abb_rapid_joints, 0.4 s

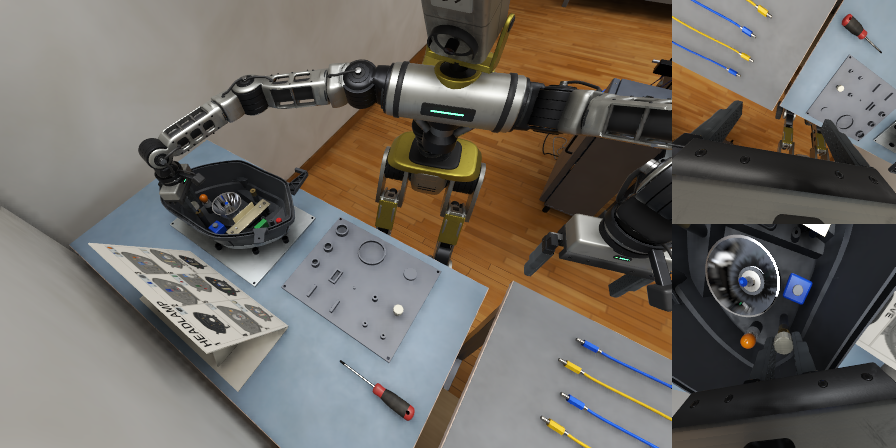R joints 65 79 -68 53 -92 85 -134, 367 -659 120, 0 0 -100, 96 29 0, 23. L joints 124 44 -103 87 -66 102 -138, 459 240 366, 0 0 -100, 0 -100 0, 110. Torso joints 394. Base. Camera 763 -15 836, -52 -23 -82, -32 94 -7
T_ROB_R: MoveAbsJ [65.0,78.9,-68.2,52.6,-92.1,85.2,-134.0], vmax, fine, tool0;
T_ROB_R: g_MoveTo 23.4;
T_ROB_L: MoveAbsJ [124.3,44.0,-103.1,86.7,-66.3,102.5,-137.5], vmax, fine, tool0;
T_ROB_L: g_MoveTo 110.0;
Set_torso [394.3];
Set_base [0.0,0.0,0.0];

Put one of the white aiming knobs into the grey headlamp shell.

T_ROB_R: MoveAbsJ [63.8,78.4,-68.5,52.0,-91.5,83.8,-134.2], vmax, fine, tool0;
T_ROB_R: g_MoveTo 0.0;
